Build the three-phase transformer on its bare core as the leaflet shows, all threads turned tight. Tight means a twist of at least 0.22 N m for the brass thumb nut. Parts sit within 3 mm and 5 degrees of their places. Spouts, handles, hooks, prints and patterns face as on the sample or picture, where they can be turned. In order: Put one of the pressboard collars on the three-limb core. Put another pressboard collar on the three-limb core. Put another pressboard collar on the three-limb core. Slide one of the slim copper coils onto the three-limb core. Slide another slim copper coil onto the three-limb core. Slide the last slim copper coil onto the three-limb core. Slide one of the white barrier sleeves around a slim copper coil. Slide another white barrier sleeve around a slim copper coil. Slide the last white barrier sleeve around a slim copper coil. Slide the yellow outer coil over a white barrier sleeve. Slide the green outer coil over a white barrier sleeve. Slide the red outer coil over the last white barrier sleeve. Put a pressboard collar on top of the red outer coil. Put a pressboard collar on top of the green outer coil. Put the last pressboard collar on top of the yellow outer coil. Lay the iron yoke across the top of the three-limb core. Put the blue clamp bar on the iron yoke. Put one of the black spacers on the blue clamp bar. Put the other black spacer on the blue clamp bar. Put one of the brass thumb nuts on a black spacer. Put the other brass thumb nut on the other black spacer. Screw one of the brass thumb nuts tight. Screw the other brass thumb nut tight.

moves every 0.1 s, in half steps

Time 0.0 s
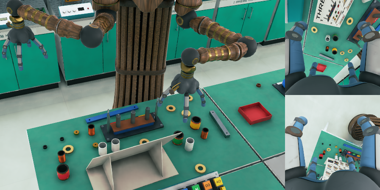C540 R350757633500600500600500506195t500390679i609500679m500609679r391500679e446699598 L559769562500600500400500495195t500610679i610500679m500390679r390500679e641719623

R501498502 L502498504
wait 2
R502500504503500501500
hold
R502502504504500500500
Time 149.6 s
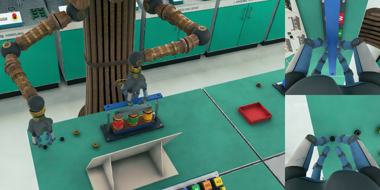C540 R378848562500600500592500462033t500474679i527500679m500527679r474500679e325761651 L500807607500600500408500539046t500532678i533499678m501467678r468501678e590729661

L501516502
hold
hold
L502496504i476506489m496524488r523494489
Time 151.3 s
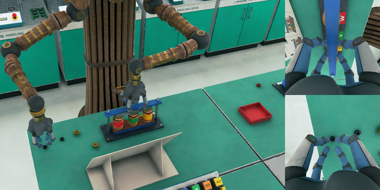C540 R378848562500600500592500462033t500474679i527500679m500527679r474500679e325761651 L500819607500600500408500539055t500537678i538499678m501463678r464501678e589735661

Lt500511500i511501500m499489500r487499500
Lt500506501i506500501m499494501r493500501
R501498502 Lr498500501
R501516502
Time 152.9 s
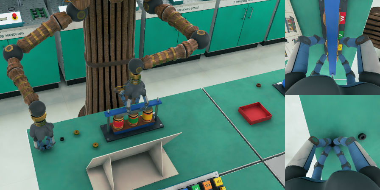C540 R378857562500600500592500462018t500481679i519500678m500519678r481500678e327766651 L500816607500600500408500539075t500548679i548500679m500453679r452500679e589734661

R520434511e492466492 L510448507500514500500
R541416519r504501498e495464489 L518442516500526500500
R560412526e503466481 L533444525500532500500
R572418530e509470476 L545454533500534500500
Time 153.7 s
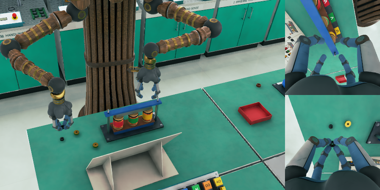C540 R406825573500600499592500462018t500481679i519500678m500519678r481500678e328752644 L521800621500600499435501576075t500548679i548500679m500453679r452500679e607724676

R590444537e534484459 L588502557502532499500
R595448537e543484453 L588510557502530499500
R595452537e548482450 L587514558502528499500
R596454539e551484452 L585520559500528500500
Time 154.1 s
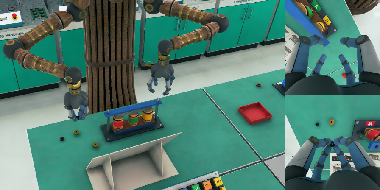C540 R424815579500600500592500462018t500481679i519500678m500519678r481500678e336748635 L538802631500600500452500588075t500548679i548500679m500453679r452500679e621726695

R596456539e555488452 L584524557500530500500
R597460538t500503498i497500499m501497498e564486448 L585528554502530499500
R600464539e569488448 L582534553502530499500
R600468539e574492450 L580538552499532498500
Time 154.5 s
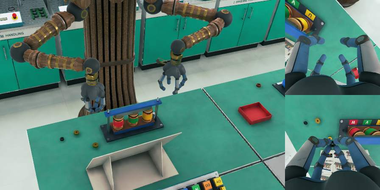C540 R448806589500600500592500461018t500481678i519500679m500519678r481500678e348745625 L558810644499600500477500597075t500548679i548500679m500453679r452500679e631729716

R600470539e579492452 L572542549499534498500
R600472539e585490454 L562544543502532499500
R600476539e590488456 L545540533502526499500
R601480541e590492461 L529530520499522498500
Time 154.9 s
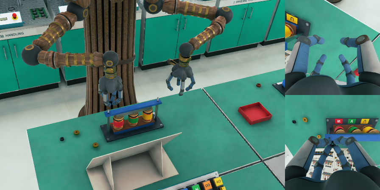C540 R468801596499600500592500461018t500481678i519500679m500519678r481500678e366742615 L570818652499600500497500600075t500548679i548500679m500453679r452500679e635732732

R601486541e596494465 L513516510
R600488539e600494469
R600492539e598496474 L499498503502500499500
R601494541e600500480
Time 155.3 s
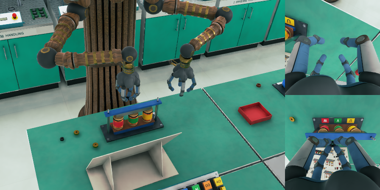C540 R491798604499600500592501462018t500481678i519500679m500519678r481500678e387740608 L572821653500600500503500600075t500548679i548500679m500453679r452500679e636733734

R601500541e603502485
R601504541e601504491
R599510542e603504496
R598516540e601508502
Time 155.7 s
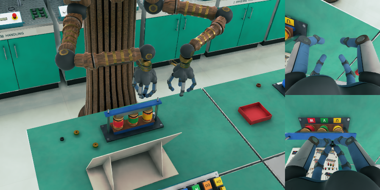C540 R516800614499600500592501462018t500481678i519500679m500519678r481500678e410740605 L572821653500600500503500600075t500548679i548500679m500453679r452500679e636733734

R593520538e599510507
R586524537e590512511
R567522528e566510510
R544516520
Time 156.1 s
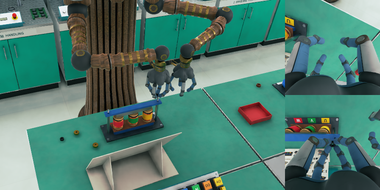C540 R534805621499600500592501462018t500481678i519500679m500519678r481500678e430741607 L572821653500600500503500600075t500548679i548500679m500453679r452500679e636732734

R520508511
R503502503
hold
hold
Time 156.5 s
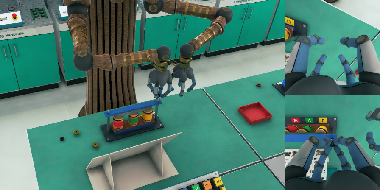C540 R536806621500600500592500462018t500481678i519500679m500519678r481500678e432742608 L572820653500600500503500600075t500548679i548500679m500453679r452500679e636733734

hold
hold
L496498502
R494500501 L494498501
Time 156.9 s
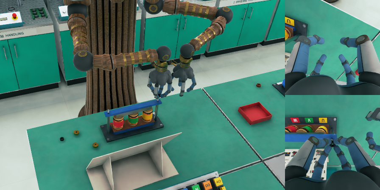C540 R536806622500600500592500462018t500481678i519500679m500519678r481500678e432742608 L572821653500600500503500600075t500548679i548500679m500453679r452500679e636733734

hold
R496498502t500501499i496500498m499496498r503500498
hold
hold
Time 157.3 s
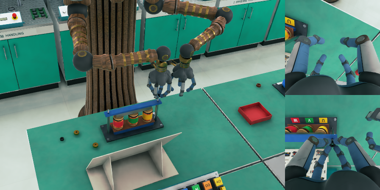C540 R535806621500600500592500462019t500481678i519500678m500519678r481500678e432742608 L572821653500600500503500600075t500548679i548500679m500453679r452500679e636733734

R498506501
R496512500
R496514500
R496512500
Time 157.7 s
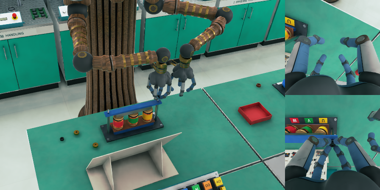C540 R535809621500600500592500462019t500481678i519500678m500519678r481500678e432744608 L572821653500600500503500600075t500548679i548500679m500453679r452500679e636733734

R496508502
hold
hold
Rm501497499
R498500501
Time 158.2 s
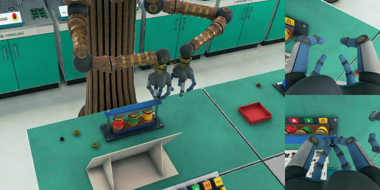C540 R535810621500600500592500462019t500481678i519500678m500519678r481500678e431745608 L572821653500600500503500600075t500548679i548500679m500453679r452500679e636733734

R498510501
R498520501
R496522502
R496520502i497500499r502500500
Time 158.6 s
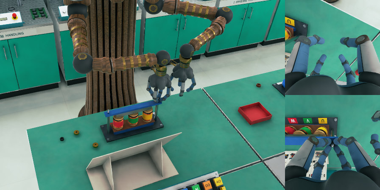C540 R535813621500600500592500462019t500481678i519500678m500519678r481500678e431747608 L572821653500600500503500600075t500548679i548500679m500453679r452500679e636733734

R496512502t500501500i499500500m500499500r501500500 L498498501
R498504501t500499500i501500500m500501500r499500500
Rt500498500i501500500m500501500
Rt500498500i502500500m500502500r498500500
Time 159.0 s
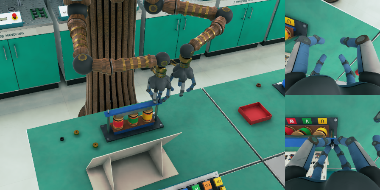C540 R535815621500600500592500462021t500480678i520500679m500520679r480500678e431748609 L572821653500600500503500600075t500548679i548500679m500453679r452500679e636733734

Rt500497500i503500500m500503500r497500500
Rt500494500i508500500m500508500r494500500
Rt500494500i508500500m500508500r493500500
hold
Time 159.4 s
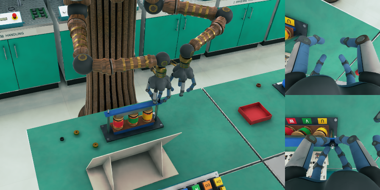C540 R535815621500600500592500462032t500474678i526500678m500526678r475500678e431748609 L572821653500600500503500600075t500548679i548500679m500453679r452500679e636733734

Rt500498501
R497482503
R496460502t500499501e503476497
R494452501500502500500e500470496 L489486494500502500500
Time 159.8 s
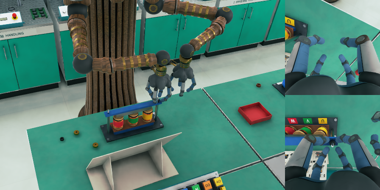C540 R535811621500600500592500462037t500472679i528500678m500528678r472500678e431745608 L572821653500600500503500600075t500548679i548500679m500453679r452500679e636733734

R489458500500504500500t500502500i499500501m500499501r501500501 L480472485500504500500t500498500i497500500m500502500r502500500
R467468499500506500500t500503499i498500499m500498499r502500499 L461462467499504498500t500492500i492500500m500508500r507500500
R439478496500508500500t500504498i496500498m500496498r504500498 L443458449500504500500t500487500i487500500m500513500r512500500
R413486490500508500500t500501500i499500500m500499500r501500500e426500491 L428458435500506500500t500487500i487500500m500513500r512500500
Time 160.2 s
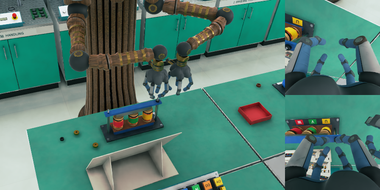C540 R530805621500600500591500458034t500474679i527500678m500527678r473500678e425742607 L566815648500600500505500600066t500542679i543500679m500457679r456500679e633729722

R397492489500508500500t500502499i497500499m500497499r503500499e407502493 L424460431t500494500i493500500m500506500r511500500
R390498489502506499500e396504497 L422464432500504500500t500495500i494500500m500506500r506500500
R390504487503506501500t500499501i500500501m500500501r499500501 L422466432t500498499i496500499m500503499r502500499
R390508487501506502500 L422470432498504501500t500492497i489500495m500511495r509500496
